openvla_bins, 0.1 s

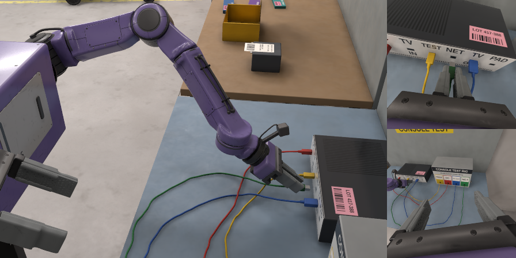R -165 100 533, 87 37 32, 12 47 -87, 94. L 256 136 1072, 78 58 26, -15 57 -81, 14. Base. Camera 1647, -1 -82 -57

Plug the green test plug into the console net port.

128 128 128 128 128 128 255 131 128 128 128 128 128 0 128 128 128
